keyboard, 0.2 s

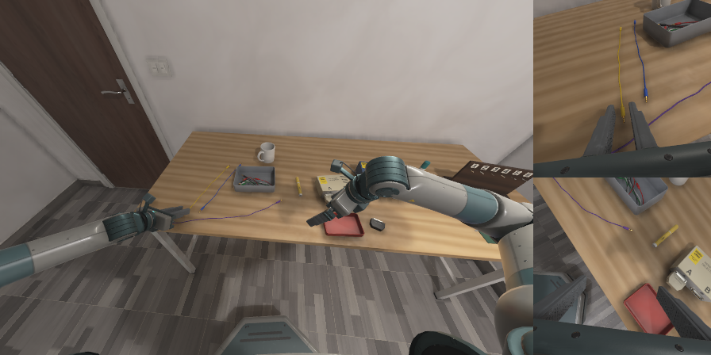R 193 503 345, -22 92 31, 73 -6 68, 128. L -356 640 436, 25 68 69, 94 0 -34, 26. Base. Camera 673, 0 71 70, 100 0 0

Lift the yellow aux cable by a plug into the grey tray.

L> d2 f6 w6
